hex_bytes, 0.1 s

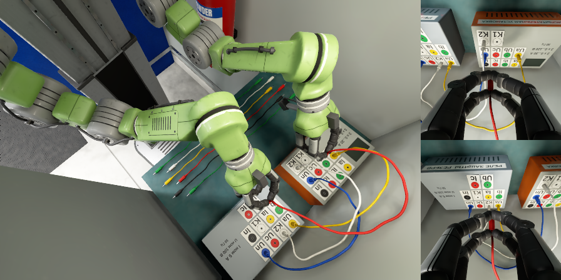R 93 502 18, 39 82 -43, 74 0 67, 0, tips 18 -3 145, 18 5 146, -18 9 146, -18 -6 146. L 245 502 130, 38 82 -42, 74 0 67, 0, tips 18 4 145, 18 -4 146, -18 -8 145, -18 8 145. Base. Camera 746, -6 95 30, 100 6 0

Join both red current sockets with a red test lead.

80177F81D800800800FF080080080080080080080080080080080080072B8398B583583C835FFF800800800800800800800800800800800800800800800
